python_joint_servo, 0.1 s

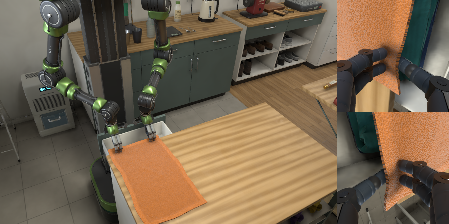R joints -41 -28 103 5 -81 41, 273 -104 811, 53 0 -85, 85 -1 53, 11, tips 0 -12 146, 12 16 147, -12 16 147. L joints -43 -27 103 5 -82 41, 276 93 811, 53 -1 -85, -85 1 -53, 11, tips 0 12 146, 12 -16 147, -12 -16 147. Torso joints 767. Base. Camera 1314 -364 1901, -69 37 -62, 46 89 2
right.servo_j([-0.719, -0.489, 1.804, 0.093, -1.420, 0.708])
right.gripper.move(0.011)
right.move_thumb(0.000, -0.012, 0.146)
right.move_index(0.012, 0.016, 0.147)
right.move_middle(-0.012, 0.016, 0.147)
left.servo_j([-0.749, -0.470, 1.793, 0.095, -1.423, 0.719])
left.gripper.move(0.011)
left.move_thumb(0.000, 0.012, 0.146)
left.move_index(0.012, -0.016, 0.147)
left.move_middle(-0.012, -0.016, 0.147)
torso.move(0.767)
base.move(0.000, 0.000, 0.000)

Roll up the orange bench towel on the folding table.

right.servo_j([-0.717, -0.490, 1.811, 0.094, -1.426, 0.707])
right.gripper.move(0.002)
right.move_thumb(0.000, -0.007, 0.146)
right.move_index(0.012, 0.011, 0.147)
right.move_middle(-0.012, 0.011, 0.147)
left.servo_j([-0.753, -0.474, 1.802, 0.096, -1.429, 0.723])
left.gripper.move(0.002)
left.move_thumb(0.000, 0.007, 0.146)
left.move_index(0.012, -0.011, 0.147)
left.move_middle(-0.012, -0.011, 0.147)
